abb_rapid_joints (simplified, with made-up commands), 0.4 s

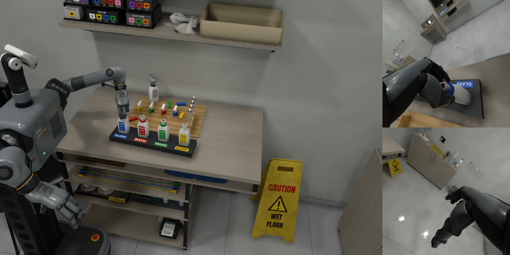R joints -32 78 67 135 92 -89 28, 391 -409 1210, 0 0 -100, 100 0 0, 96, tips 17 -13 122, 29 106 123, 6 107 125, -18 107 121. L joints -42 46 50 131 105 -93 -59, 275 436 979, 2 -2 -100, -48 88 -3, 34, tips 16 -19 124, 26 -69 124, 6 -69 124, -13 -42 56. Torso joints 679. Base. Camera 858 -987 2051, -11 79 -61, 99 16 4
T_ROB_R: MoveAbsJ [-32.0,78.1,66.8,135.1,92.3,-88.5,28.3], v10, fine, tool0;
T_ROB_R: g_MoveTo 96.0;
T_ROB_R: Set_thumb [16.8,-12.7,121.9];
T_ROB_R: Set_index [29.1,106.0,123.5];
T_ROB_R: Set_middle [5.6,107.0,124.6];
T_ROB_R: Set_ring [-18.0,106.8,121.1];
T_ROB_L: MoveAbsJ [-41.7,46.5,50.2,131.0,104.8,-92.6,-59.3], v10, fine, tool0;
T_ROB_L: g_MoveTo 34.2;
T_ROB_L: Set_thumb [16.1,-18.7,123.7];
T_ROB_L: Set_index [25.6,-69.5,124.4];
T_ROB_L: Set_middle [5.6,-69.3,124.5];
T_ROB_L: Set_ring [-13.5,-41.8,56.4];
Set_torso [679.3];
Set_base [0.0,0.0,0.0];

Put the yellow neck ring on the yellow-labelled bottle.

T_ROB_L: MoveAbsJ [-41.7,46.5,50.2,130.9,104.8,-92.6,-59.3], v10, fine, tool0;
T_ROB_L: g_MoveTo 60.7;
T_ROB_L: Set_thumb [17.1,-8.4,123.7];
T_ROB_L: Set_index [26.6,-84.9,124.4];
T_ROB_L: Set_middle [5.6,-85.1,124.6];
T_ROB_L: Set_ring [-13.4,-39.5,64.4];
Set_base [0.1,0.0,0.0];
